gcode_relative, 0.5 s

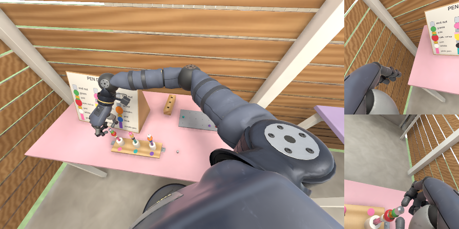R 501 44 158, 0 1 -100, -38 93 1, 10, tips 17 29 106, 18 65 108, 6 44 75, -10 40 66, -21 39 60. L 445 354 442, 0 0 -100, -100 0 0, 96, tips 15 12 123, 21 -106 124, 4 -106 125, -13 -107 122, -28 -104 102. Base. Head -34 52. Camera 113 -41 624, 51 -35 -79, -56 -83 0

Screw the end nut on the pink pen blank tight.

T1 G91 G1 X-1.9 Y0.0 Z-0.2 A0.0 B0.0 C0.0 S8.6
T1 M100 (thumb) 1.0 1.5 -0.1
